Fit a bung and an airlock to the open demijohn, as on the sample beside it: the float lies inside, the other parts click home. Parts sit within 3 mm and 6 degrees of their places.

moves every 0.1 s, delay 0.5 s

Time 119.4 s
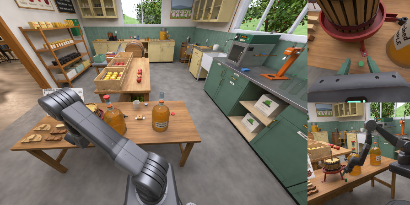C539 R367693380483578560596499528051e416567328

R504526501
R503523500
R502518500
R502513500
R501507500
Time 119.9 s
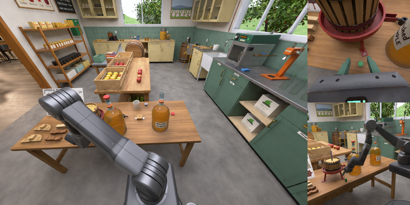C539 R368695380483578560596500528051e416568329

R501504499
hold
hold
hold
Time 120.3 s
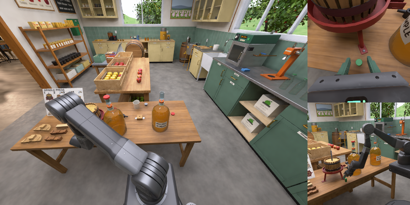C539 R369704380483578560596500528051e413576332

R501499500500501500460
R501499500500501500460
R501499499501500500460
hold
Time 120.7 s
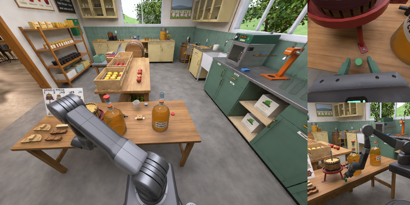C539 R369707380482578560596500528051e413578333

R501499500500500501464
hold
R502493499
R503482498500501500500
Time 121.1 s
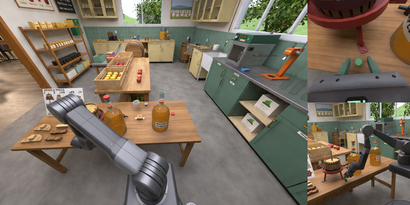C539 R369707380483578560596500527047e412578333

R509470496500503500500
R519461494500506500500
R527456492500509499500
R530454493500510499500
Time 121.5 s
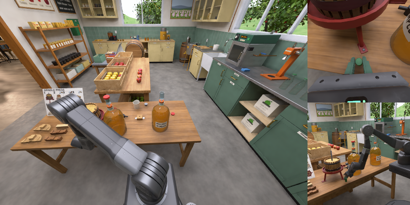C539 R369707380482577561596501527022e413578333

R532454494500510500500
R534454496500510500500
R535455497501510499500
R536456498500510499500
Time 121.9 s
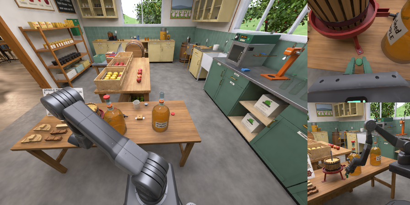C539 R375693378486578562598501521022e417568329

R537457499500510499500
R539458501500510500500
R540460503500510500500
R541461505500510499500
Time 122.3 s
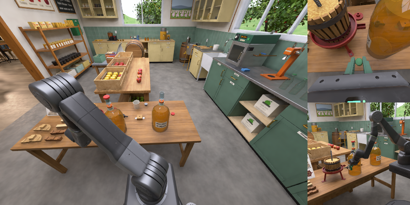C539 R386676377494578563600501509022e428550321

R542463508500509499500
R543465511501509500500
R544467514501509500500
R544469515500509499500
